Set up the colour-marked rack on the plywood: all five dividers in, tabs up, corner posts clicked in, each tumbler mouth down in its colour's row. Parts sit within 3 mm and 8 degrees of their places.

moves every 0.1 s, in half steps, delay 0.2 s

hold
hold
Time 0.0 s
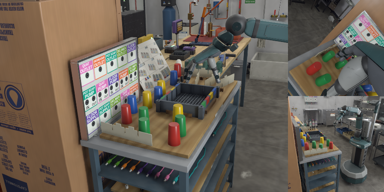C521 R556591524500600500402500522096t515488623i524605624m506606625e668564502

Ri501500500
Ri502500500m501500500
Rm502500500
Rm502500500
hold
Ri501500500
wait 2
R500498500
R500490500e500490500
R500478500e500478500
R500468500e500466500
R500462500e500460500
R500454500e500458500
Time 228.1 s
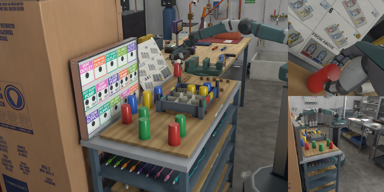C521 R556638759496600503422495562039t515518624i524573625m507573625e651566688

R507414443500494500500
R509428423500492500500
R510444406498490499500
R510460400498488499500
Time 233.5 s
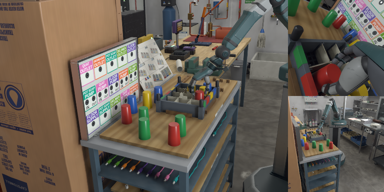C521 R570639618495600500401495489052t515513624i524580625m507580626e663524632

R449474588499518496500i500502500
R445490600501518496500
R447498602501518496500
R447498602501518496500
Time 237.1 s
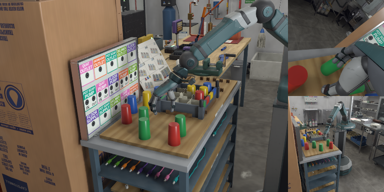C521 R513630548500600500400500491056t515511624i524582625m506582626e615533561

B539497439
B533498450
B524499464
R502498501 B515499478
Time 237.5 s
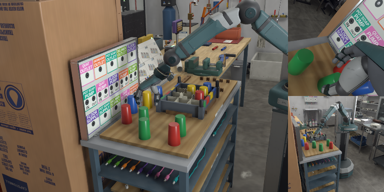C521 R499630568500600500401500511056t515511624i524582625m506582626e603533561

R503498499
R503498499
hold
hold
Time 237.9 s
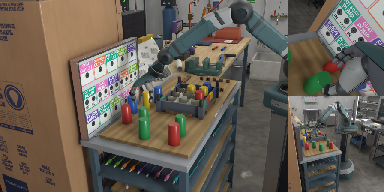C521 R495630574500600500401500516056t515511624i524582625m506582626e600533561

hold
hold
hold
R501510504
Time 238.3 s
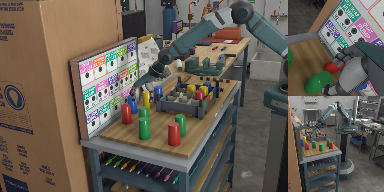C521 R495630574500600500401500516056t515511624i524582625m506582626e600533561

R499522508500502500500
R499526510
R499522508
R499512504
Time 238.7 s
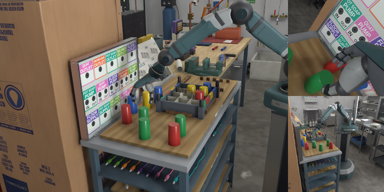C521 R495633575500600500401500517056t515511624i524582625m506582626e599535562

hold
hold
hold
R502512501
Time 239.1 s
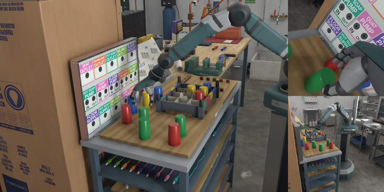C521 R495636576500600500401500517056t515511624i524582625m506582626e598536562

R500526500
R500532500
R500526500
R502516501
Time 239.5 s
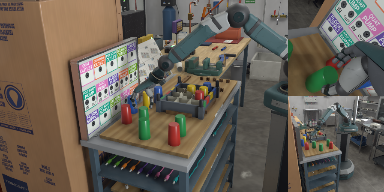C521 R495640576500600500401500517056t515511624i524582625m506582626e596538562

hold
R500500500
Rt500506500i500495500m500495500
hold
Ri500495500m500495500
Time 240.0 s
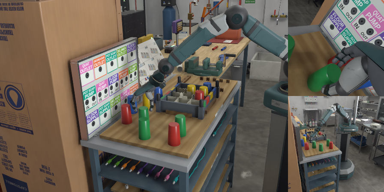C521 R495642576500600500401500517056t515511624i524582625m506582626e596539562

Rt500504500i500495500m500494500
Rt500504500i500495500m500494500
Rt500504500i500495500m500494500
Rt501500500i501500500m500499499
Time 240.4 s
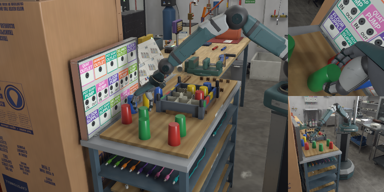C521 R495642576500600500401500517044t515517624i524576625m506576626e596539562

Rt500505500i500499500m500498499
Rt501509498i499497499m500496498
Rt500511498i499495499m500495498
R500496500
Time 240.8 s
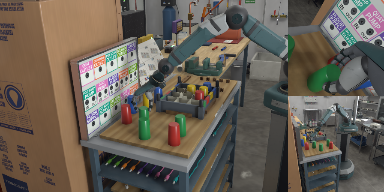C521 R495642576500600500401500517040t515518625i524574625m506573625e596539562

R500472500t500511499i500495500m500494499
R504442501i500495499
R515420505500502500500
R530408512
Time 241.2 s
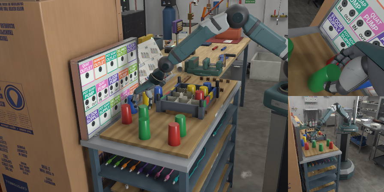C521 R496636576500600500401500517039t515519624i524573625m506573625e598536562

R550414521500504500500
R569428527499508497500
R582446532499510497500
R591462537501510498500
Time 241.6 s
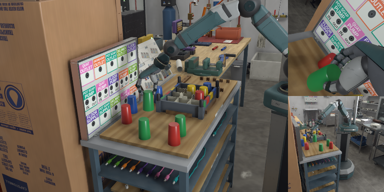C521 R506618580500600500402500521039t515519625i524573625m506573625e611524562

R596478541500512500500
R598490541500512500500
R600496542501514498500
R600500542501514498500
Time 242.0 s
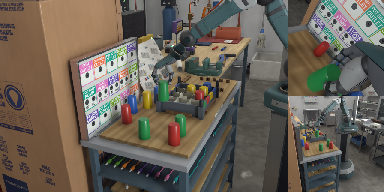C521 R526613587499600500404499529039t515519625i524573625m506573625e627514561

R600502542501516498500
R600504542499516497500
R598516541501518498500
R590528539501516498500
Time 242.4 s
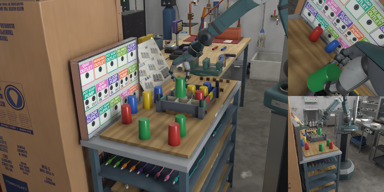C521 R547613595499600500408499540039t515519625i524573625m506573625e642509559

R566538531501512498500
R537542521501508498500
R517530512
hold
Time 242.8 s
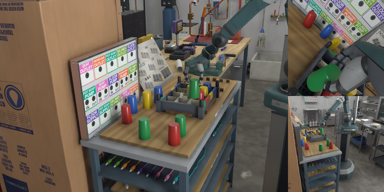C521 R561619600499600500412499548039t515519625i524573625m506573625e647508559

hold
R502500501
R500506500
R499528502t502511498
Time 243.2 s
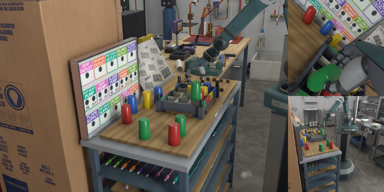C521 R562621601500600500412500548039t515519625i524573625m506573625e646509560

R501552503
R499568502
R499572502
R500560500
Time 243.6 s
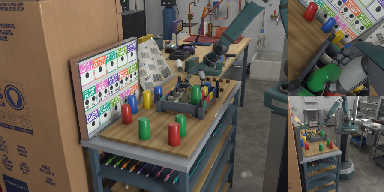C521 R562629602500600500412500548039t516519625i524573625m506573625e641510562

R501540498
R501520498
hold
hold
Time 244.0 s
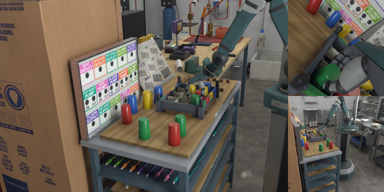C521 R562641602500600500412500548039t516519624i524573625m506573625e631514568

Rt500508499i499496500m500496499
Rt500503500i500499500m500499500
Rt500499500i500501500m500501500
Rt500497500i500503500m500503500
Rt500495500i500505500m500505500
Rt500495500i500506500m500507500
Rt500497500i500503500m500504500
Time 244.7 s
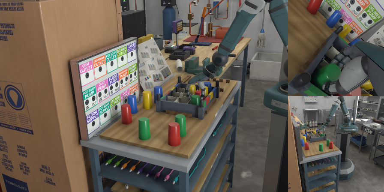C521 R562641602500600500412500548044t516516625i524576625m506575626e631514568

Rt499499500
R500494500
R499472497
R495450490500498500500t500498500i500503500m500502500
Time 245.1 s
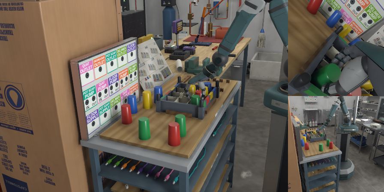C521 R562640602500600500412500548053t515513625i524580625m506580626e631514568

R482446460500490500500
R466454432500480500500
R457472414500476500500
R454488404500474500500
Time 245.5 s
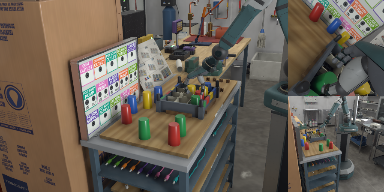C521 R558630594500600500409500541056t515511625i524583625m506582626e638511562

R453496402498474499500
R452500399498474499500
R452500397499474502500
R454502398499476502500
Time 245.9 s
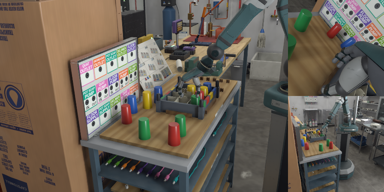C521 R549628575500600500403500523057t515511625i524583625m506582626e635511557

R454510400498476499500
R456520405498478499500
R465532427499484502500
R480538453499490502500
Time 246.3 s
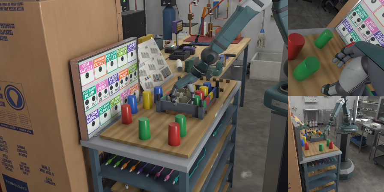C521 R539630555501600500400501506057t515511625i524583625m506582626e628513553

R491526476
hold
hold
hold
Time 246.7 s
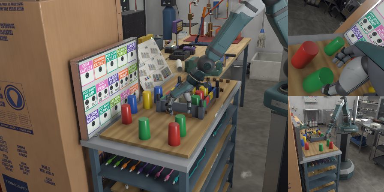C521 R536635549500600500400500501057t515511625i524583625m506582626e622516552

R501514496
R503526497
R503530499
R501528498500500500500
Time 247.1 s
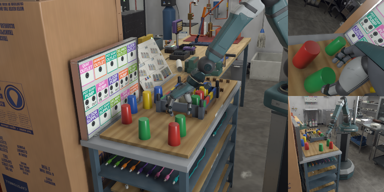C521 R536638548500600500400500501057t515511625i524583625m506582626e621517551

R500518500
hold
R500500500
Rt500505500i500495500m500495500
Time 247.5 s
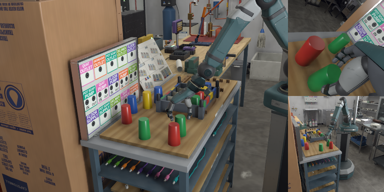C521 R536642548500600500400500501057t515511625i524583625m506582626e618519551

hold
Rt500505500i500495500m500495500
Rt500504500i500495500m500494500
Rt500504500i500495500m500494500
Rt500504500i500495500m500494500
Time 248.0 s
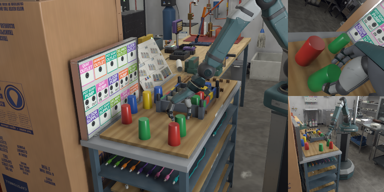C521 R536642548500600500400500501046t515516625i524577625m506577626e618519551

Rt500499500i500495500m500500499
Ri499495500
Rt500505499i499499500m500496499
Rt501511498i499499499m500494499
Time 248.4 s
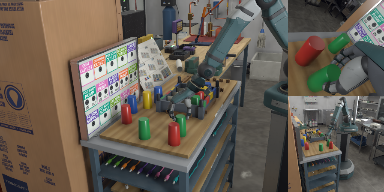C521 R536642548500600500400500501042t515516625i524572626m506573625e618519551

R500496500t501514498i500497499m500493499
R500470500t500509499i500497499m500495499
R501440504t500508499
R503416516500504500500
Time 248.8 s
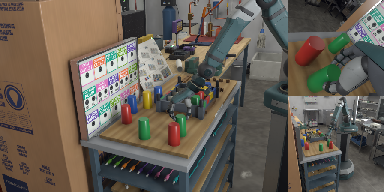C521 R536642548500600500400500501040t516518624i524572625m506573625e618518551

R504406531500508500500
R507412553500512500500t500510499i499496500
R512426576501518498500t500511498m500493498
R516448592501522498500i499495499
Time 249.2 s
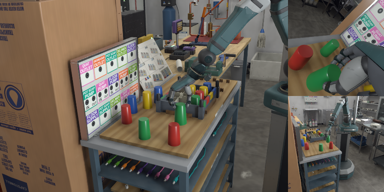C521 R537623553499600500400500505040t515518624i524572625m506573626e633511553

R516466603500524500500
R516482609500524500500i500495499
R517494613500524500500
R518502616500526500500
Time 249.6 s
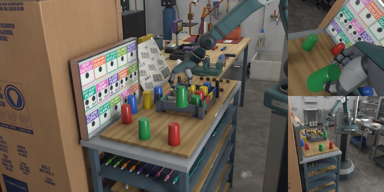C521 R540613572500600499402500521039t515518624i524572625m506572625e640509556

R518506616501526498500
R519514614503524499500
R517528605502522501500
R514542578502516501500
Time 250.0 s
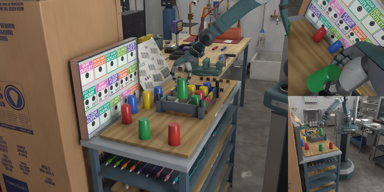C521 R544613595500600499408501539039t515518624i524572625m506572625e639510561

R509546547502508501500
R505530523
R503510509500502500500
R503502503
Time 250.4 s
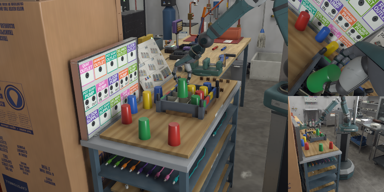C521 R546621609500600500412500548039t515518624i524572625m506572625e633513566

hold
hold
hold
R499526504
R498552506
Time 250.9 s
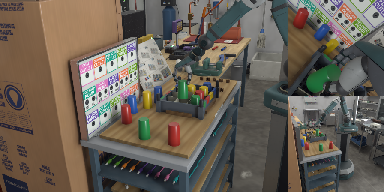C521 R547622610500600500413500549039t515518624i524572625m506572625e633513566

R497570503
R499574497502498501500
R501560496
R501540498500500500500
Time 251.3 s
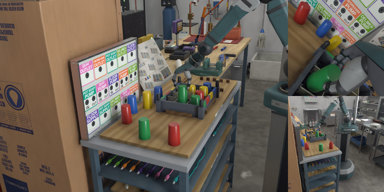C521 R546633610500600500413500549039t515518624i524572625m506572625e625517571

R500520500
hold
hold
hold
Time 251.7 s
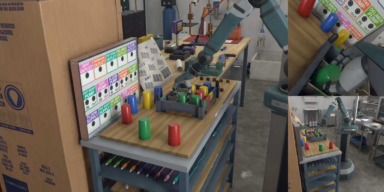C521 R546641610500600500412500548039t515517624i524572625m506572625e622519573

Rt500508499i500497499m500495498
Rt500503500i500499500m500498500
Rt500499500i500501500m500501500
Rt500497500i500504500m500504500
Rt500496500i500506500m500505500
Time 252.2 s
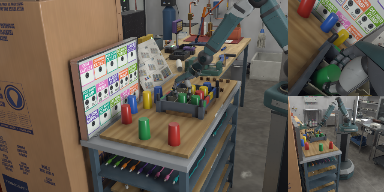C521 R546641610500600500412500548041t515516624i524572625m506572625e622519573

Rt500495500i500507500m500507500
Rt500498500
Rt500501500
R500494500
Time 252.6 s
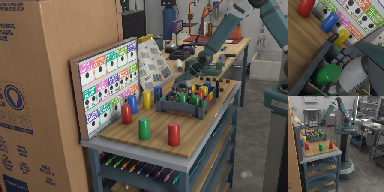C521 R546641610500600500412500548052t515512624i524579625m506579625e622520573

R499474497
R493452489500496500500t500498500i499503500m500502500
R472450463500490500500
R451462437500484500500m500502500
